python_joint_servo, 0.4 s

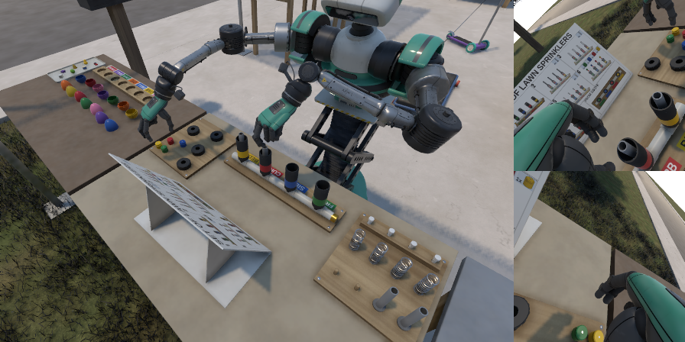R joints 103 55 -91 68 -108 57 -149, 690 -413 105, 0 -2 -100, 97 -22 0, 68, tips 15 6 124, 24 88 126, 6 89 125, -10 40 66, -21 39 60. L joints 97 30 -72 106 61 -83 52, 534 -14 189, 1 -2 -100, -93 37 -2, 34, tips 15 -22 125, 24 -71 126, 7 -71 125, -10 -40 63, -22 -41 57. Torso joints 180. Base. Camera 991 375 699, -48 -48 -73, -67 74 -3
right.servo_j([1.793, 0.968, -1.590, 1.195, -1.894, 1.000, -2.597])
right.gripper.move(0.068)
right.move_thumb(0.015, 0.006, 0.124)
right.move_index(0.024, 0.088, 0.126)
right.move_middle(0.006, 0.089, 0.125)
right.move_ring(-0.010, 0.040, 0.066)
right.move_little(-0.021, 0.039, 0.060)
left.servo_j([1.701, 0.517, -1.250, 1.857, 1.062, -1.445, 0.908])
left.gripper.move(0.034)
left.move_thumb(0.015, -0.022, 0.125)
left.move_index(0.024, -0.071, 0.126)
left.move_middle(0.007, -0.071, 0.125)
left.move_ring(-0.010, -0.040, 0.063)
left.move_little(-0.022, -0.041, 0.057)
torso.move(0.180)
base.move(0.000, 0.000, 0.000)

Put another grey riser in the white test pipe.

right.move_index(0.024, 0.089, 0.126)
right.move_ring(-0.010, 0.041, 0.066)
right.move_little(-0.021, 0.039, 0.059)
left.servo_j([1.691, 0.760, -1.230, 1.944, 1.086, -1.455, 0.923])
left.move_middle(0.007, -0.072, 0.125)
left.move_ring(-0.010, -0.041, 0.066)
left.move_little(-0.021, -0.040, 0.059)
